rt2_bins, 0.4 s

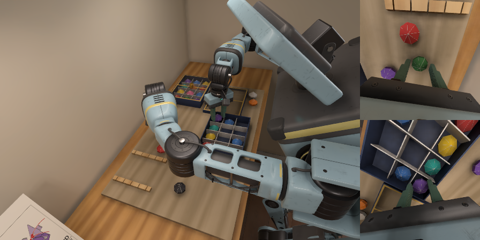R 416 -130 57, 0 1 -100, 69 72 0, 38. L 613 24 39, 0 0 -100, 98 -18 0, 49. Base. Camera 231 609 693, 34 -68 -65, -92 -38 -9

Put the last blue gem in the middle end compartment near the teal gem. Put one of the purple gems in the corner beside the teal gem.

0 128 128 127 128 128 128 170 128 128 126 128 128 128 142 128 128 128
